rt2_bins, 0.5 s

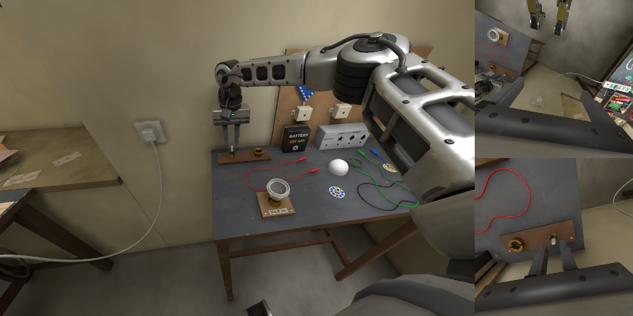R 559 -167 936, 0 0 -100, 21 98 0, 24. L 382 131 1285, 0 0 -100, 0 100 0, 110. Base. Head -20 40. Camera 120 -29 1242, 72 -26 -64, -34 -94 0

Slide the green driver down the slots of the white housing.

0 129 127 121 128 128 128 209 128 128 128 128 128 128 0 128 128 128 128 128
